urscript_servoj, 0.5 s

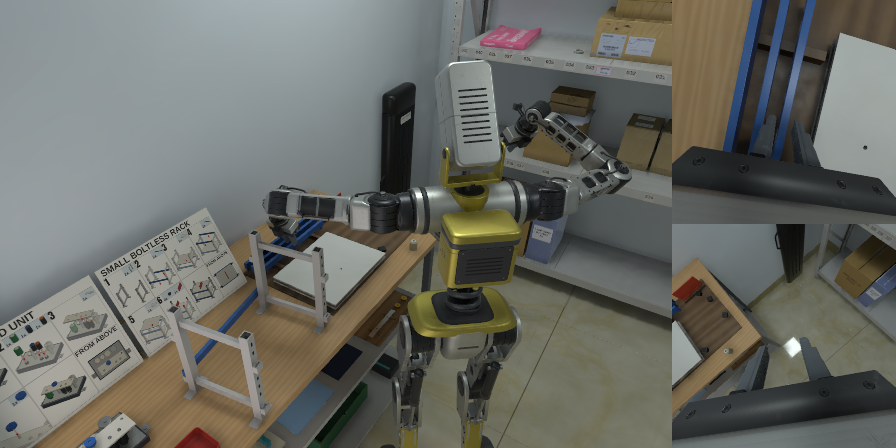R joints 77 66 -51 111 -98 87 22, 489 -283 1179, 52 19 -84, 34 -94 0, 44. L joints 81 66 -115 63 -56 47 -58, 482 491 865, 26 -22 -94, -63 -78 1, 23. Torso joints 483. Base. Camera -1044 420 1943, 83 -5 -55, -9 -100 -3
servoj([1.3462, 1.1446, -0.8853, 1.9355, -1.7140, 1.5144, 0.3838]) # right
rq_move(153) # right
servoj([1.4155, 1.1589, -2.0150, 1.0915, -0.9832, 0.8133, -1.0145]) # left
rq_move(201) # left
set_torso([0.483])
set_base([0.000, 0.000, 0.0000])

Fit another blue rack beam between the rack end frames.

servoj([1.3298, 1.0901, -1.9908, 1.0076, -0.9304, 0.7757, -1.0592]) # left
set_base([0.000, 0.000, -0.0001])
